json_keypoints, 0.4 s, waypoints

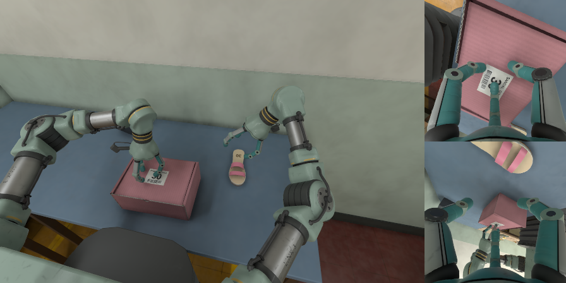R 589 -194 189, -7 56 -83, -100 -8 3, 87, tips 0 -52 146, 45 26 146, -44 25 146. L 437 109 132, -24 8 -97, 59 81 -7, 44, tips 0 34 148, 24 -14 147, -24 -16 146. Base. Camera 81 -241 721, 68 19 -71, 23 -97 -4
{"right": {"points": [597.1, -261.0, 287.9, 641.8, -189.7, 187.1, 535.5, -198.0, 190.5], "thumb": [0.0, -51.7, 146.3], "index": [44.7, 25.8, 146.3], "middle": [-44.0, 25.3, 146.3]}, "left": {"points": [465.0, 99.3, 248.3, 455.5, 135.1, 129.7, 417.7, 83.2, 134.5], "thumb": [0.0, 34.0, 147.8], "index": [23.6, -13.8, 146.6], "middle": [-24.5, -16.0, 145.9]}, "base": [0.0, 0.0, 0.000]}

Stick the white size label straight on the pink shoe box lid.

{"right": {"points": [597.7, -260.4, 287.8, 642.9, -189.1, 186.9, 535.5, -197.5, 190.4], "thumb": [0.0, -51.8, 146.3], "index": [45.2, 27.0, 146.9], "middle": [-44.3, 25.4, 146.3]}, "left": {"points": [462.6, 94.8, 247.7, 455.0, 129.0, 128.2, 419.0, 74.0, 133.0], "thumb": [0.0, 28.0, 147.7], "index": [23.5, -13.7, 146.7], "middle": [-34.9, -17.7, 150.2]}, "base": [0.1, 0.1, 0.000]}
